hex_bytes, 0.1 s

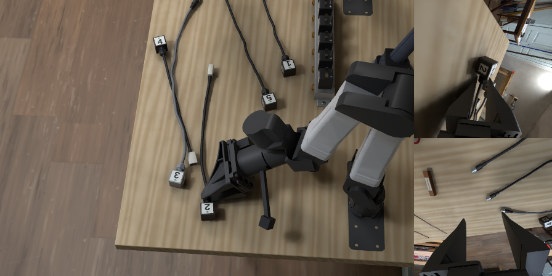R -27 1162 1224, 1 100 0, -7 0 -100, 75. L -52 1262 620, -85 52 -6, -52 -85 -6, 23. Camera 1281, -4 86 52, 100 5 0

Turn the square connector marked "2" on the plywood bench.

8008008008008008000007F380D7F37FC7F97F6A72
